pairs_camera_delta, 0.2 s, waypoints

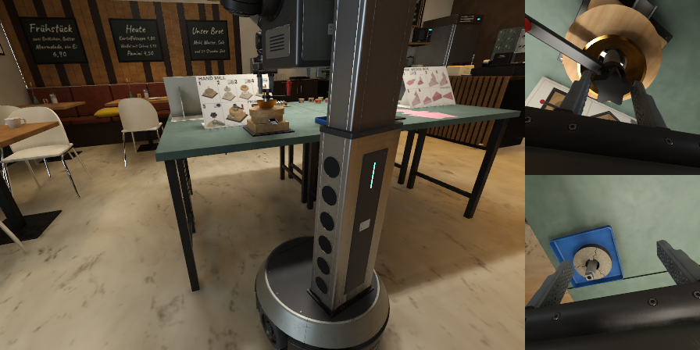R 266 -526 1237, 4 92 40, -30 -37 88, 110. L 17 -403 1132, 3 92 40, -79 27 -55, 52. Base. Camera 1049, -4 -92 -40

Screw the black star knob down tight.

R: position x=+0 y=+0 z=+0 grip=+1 | L: position x=+0 y=+0 z=-1 rotation rx=+0.0 ry=+0.4 rz=+0.1 grip=+10 | base forward=+0 left=+0 turn_left=+0.0
